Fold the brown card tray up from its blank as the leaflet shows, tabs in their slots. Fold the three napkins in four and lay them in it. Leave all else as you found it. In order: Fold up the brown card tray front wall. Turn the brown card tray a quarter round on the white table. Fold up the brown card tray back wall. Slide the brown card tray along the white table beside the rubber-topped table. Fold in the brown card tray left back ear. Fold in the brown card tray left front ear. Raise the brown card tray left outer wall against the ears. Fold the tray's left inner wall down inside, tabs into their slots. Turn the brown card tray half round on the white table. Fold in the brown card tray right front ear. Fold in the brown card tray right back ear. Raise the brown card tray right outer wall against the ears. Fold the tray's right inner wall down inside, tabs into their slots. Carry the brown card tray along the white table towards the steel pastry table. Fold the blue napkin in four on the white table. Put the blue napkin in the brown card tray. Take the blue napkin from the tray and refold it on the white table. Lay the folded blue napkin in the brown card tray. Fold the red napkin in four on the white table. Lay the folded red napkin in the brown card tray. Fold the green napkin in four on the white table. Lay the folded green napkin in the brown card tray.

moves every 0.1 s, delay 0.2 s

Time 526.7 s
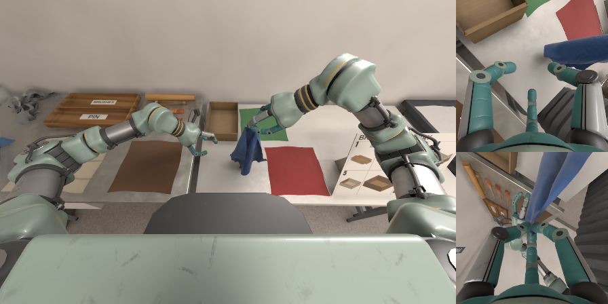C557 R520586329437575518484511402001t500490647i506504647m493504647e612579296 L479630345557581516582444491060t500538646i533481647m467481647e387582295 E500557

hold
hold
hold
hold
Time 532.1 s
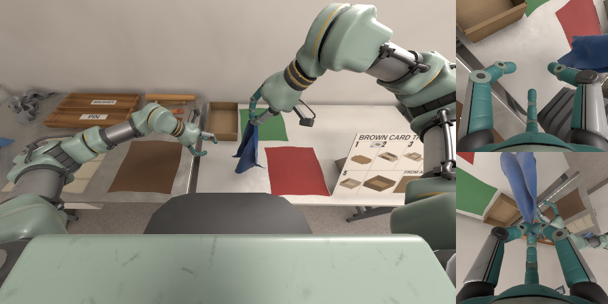C557 R520577329461590519409465479001t500490647i506505647m493503647e608546307 L479630344557580516582443491060t500538646i533481647m467481647e387582295 E500557

R501497498492520503500 L498493493499502495500
R501496498492520503500 L498493493498502495500
R501497499491520502500 L498494493498501495500
R501496499491521502500 L497494492498501495500
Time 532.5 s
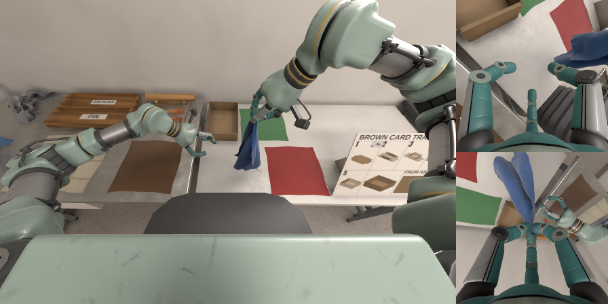C557 R521576329463591519408462504001t500490647i505505647m492503647e608543307 L478628342562577514578439491060t500538646i533481647m467481647e385582293 E500557

R501497499491521502500 L497494492499501495500
R501496499492521502500 L497493493499502495500
R501497499492521502500 L497494493498502495500
R501497499492521502500 L497494493498502495500
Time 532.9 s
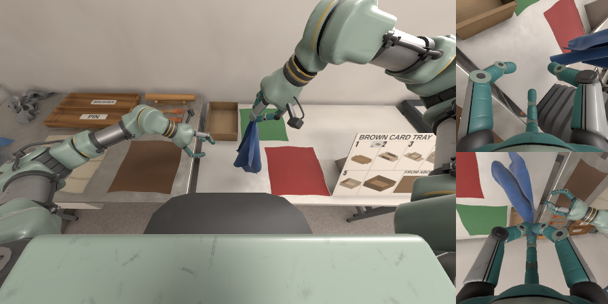C557 R521575329465592518413461530001t500490647i505505647m493503647e608539307 L477627340566574511575434491060t500538646i533481647m467481647e382582290 E500557

R501498498492521503500 L497494493498501495500
R501498498492521504500 L497494493499501495500
R502498498492521504500 L498494492499501495500
R502498499492522504500t500513493 L498494492499502495500
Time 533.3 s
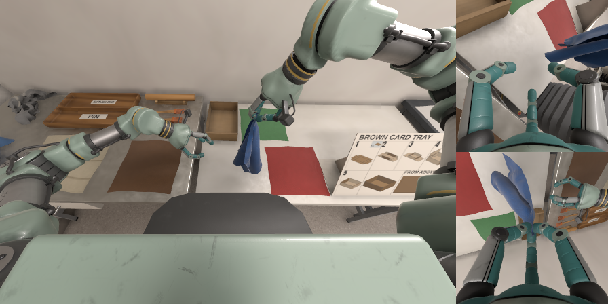C557 R521575329467593518424463553001t500491646i505505647m492503647e608535306 L476625338571570508571430491060t500538646i533481647m467481647e381583288 E500557

R502498499492522504500 L498494492498502495500
R501499499492522505500 L497494493498502495500
R501499499493521504500e502499499 L497494493498501495500
R501499499493521504500 L497494493499501495500
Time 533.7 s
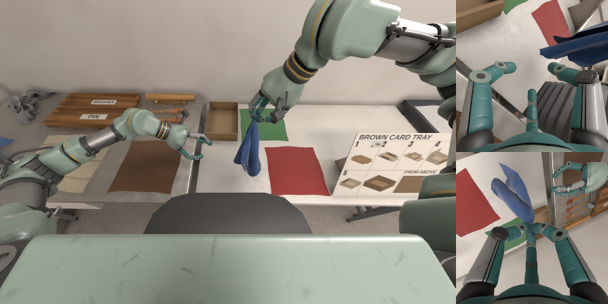C557 R522574329467593518441465573001t500491647i505505647m492503647e609532305 L475623336575566506566426491060t500538646i533481647m467481647e379583286 E500557

R501499498493522504500 L498493492499501495500
R501499498492522504500 L498493492499502495500
R501499498492522505500 L498494492498502495500
R502498499492522505500 L497494493498502495500
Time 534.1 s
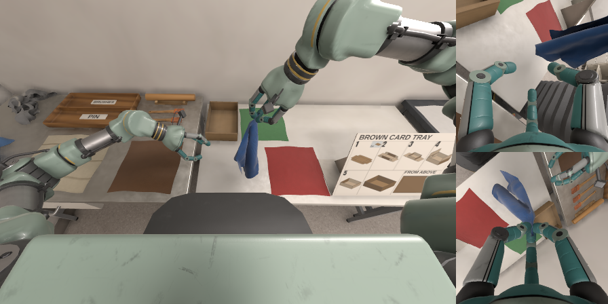C557 R522574329467593518463470588001t500491647i505505647m492503647e609531305 L474621334578562504562422491060t500538646i533481647m467481647e377583283 E500557

R502499499492522504500 L497494493498501495500
R502499499492522504500 L497494493498501495500
R501499498492521504500 L498494492499502495500
R501499498493520504500 L498494493499502495500
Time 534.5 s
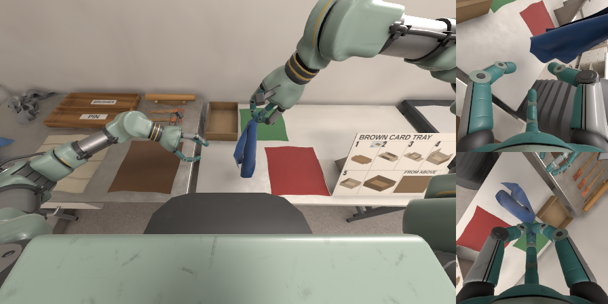C557 R522574329467593518488477597001t500491647i505505647m492503647e610528304 L473620332582557501557418492060t500538646i533481647m467481647e376584281 E500557

R501499498495515503500 L499495495
hold
hold
hold
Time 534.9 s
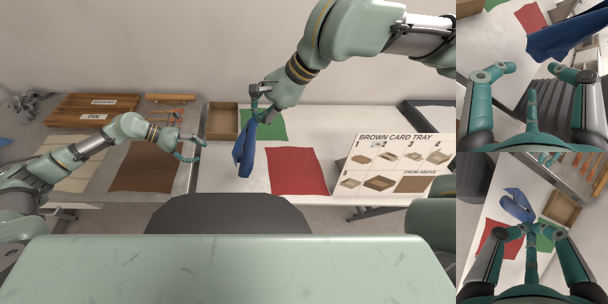C557 R522575329467593518510484598001t500491646i505505647m492503647e610526303 L473618330585553499553416492060t500538646i533481647m467481647e375584279 E500557

hold
hold
hold
L502499498
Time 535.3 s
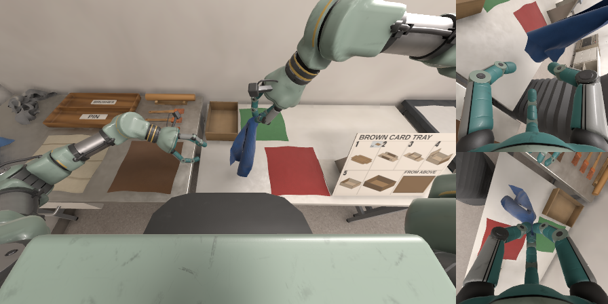C557 R522575329467593518511485598001t500491647i505505647m492503647e610526303 L473618330585553499553416492060t500538646i533481647m467481647e375584279 E500557

hold
hold
hold
hold
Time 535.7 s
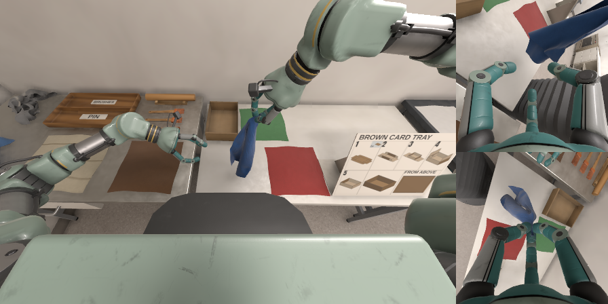C557 R522575329467593518511485598001t500491647i505505647m492503647e610526303 L473618330585553499553416492060t500538646i533481647m467481647e375584279 E500557

hold
hold
hold
hold
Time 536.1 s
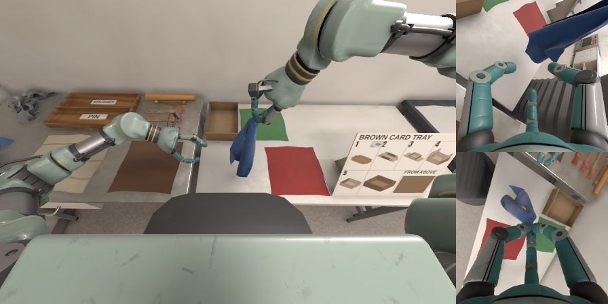C557 R522575329467593518511485598001t500491647i505505647m492503647e610526303 L473618330585553499553416492060t500538646i533481647m467481647e375584279 E500557

hold
hold
hold
hold
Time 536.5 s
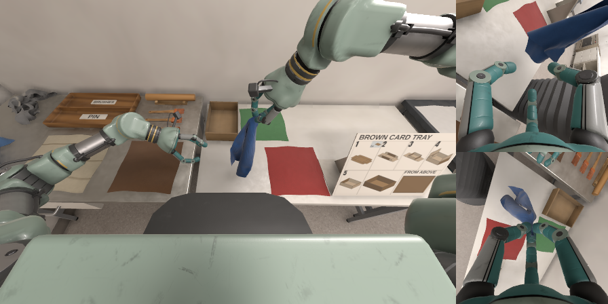C557 R522575329467593518511485598001t500491647i505505647m492503647e610526303 L473618330585553499553416492060t500538646i533481647m467481647e375584279 E500557

hold
hold
hold
hold
hold
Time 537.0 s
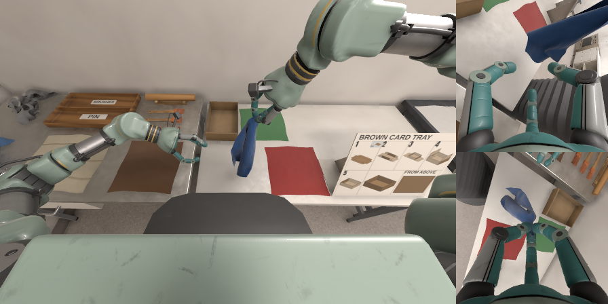C557 R522575329467593518511485598001t500491647i505505647m492503647e610526303 L473618330585553499553416492060t500538646i533481647m467481647e375584279 E500557

hold
R500498498498506501500 L502499499500500499500t500497500i497502500m503502500
R500498496495513503500 L503499500t500495500i495503500m504502500
R499498495493518504500 L505499501m504502500
R499499494493520504500 L505498501500500499500t500496500i496502500m504502500
R500499495493520504500 L506498501500500499500t500494498i491505497m509505497
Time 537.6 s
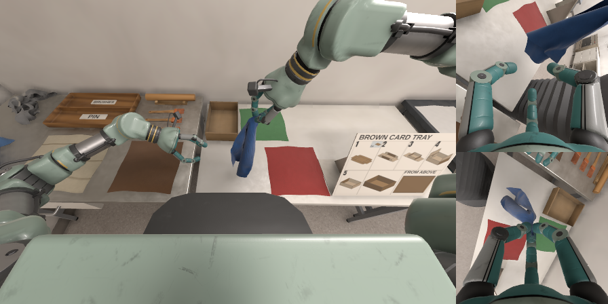C557 R522574329467593518516487598001t500491647i505505647m492503647e610525303 L473618330585553498552415492055t500536646i531482647m469483647e375585279 E500557

R499499495493520504500 L505498501t500498500i498501500m502501500
R499499495493520504500 L505498501500500499500t500493498i490506497m509505497
R499498495493520504500e498496500 L505498501500500499500t500501501i503498501m497498501
R499498494493520504500e499497500 L505498501m497498501
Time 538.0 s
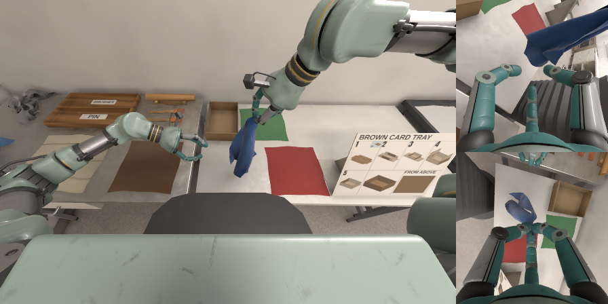C557 R522574327467593518538496592001t500491646i505505647m492503647e610523302 L475618331586552498551415493041t500530645i524486645m476486645e376586280 E500557

R500499494493520504500 L505499501500500499500
R500499494493520504500 L505499501500500499500
R500499495493520504500 L505499500500500498500
R499498495492520504500 L505498500
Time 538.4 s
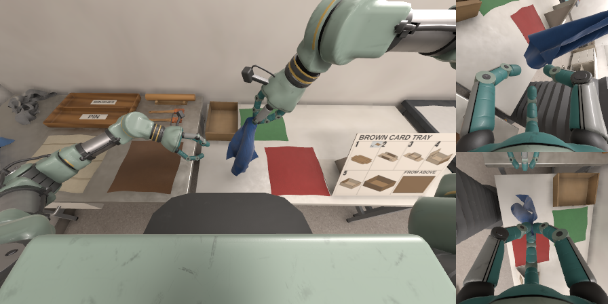C557 R521574326467592518558505581001t500491646i505505647m492503647e610521301 L476618331586551498550414493044t500530646i526485646m474485646e377586281 E500557

R499498495492520504500 L505498500
R499499494492520504500 L505498501501500499500
R499498494493520504500 L505498501
R499499494493519503500e495476493 L505499501500500499500
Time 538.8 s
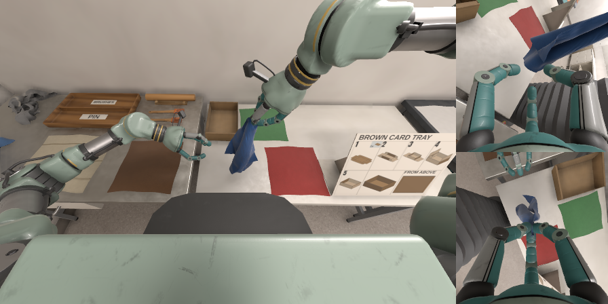C557 R521575325466592518573513567001t500491646i505505647m492503647e610519301 L478618332587549498549413493045t500531646i527485646m473485646e378587281 E500557

R498499494493519503500e489454485 L505498500500500499500
R498499494493519503500e481435477 L505498501
R499498494493520504500e475431472 L505498500500500499500
R499498495493520504500e470435472 L505498501500500499500
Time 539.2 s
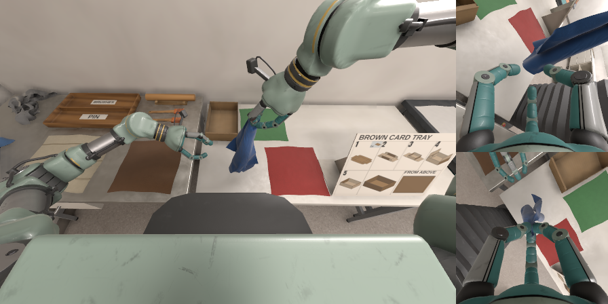C557 R521575323467593517585522548001t500491646i505505647m492503647e608512298 L479618332587548498548413492045t500531646i527484646m473485646e379588282 E500557

R500498496494520504500e469446475 L505499500500500498500
R501498497495514503500e476465484
L502499500
hold
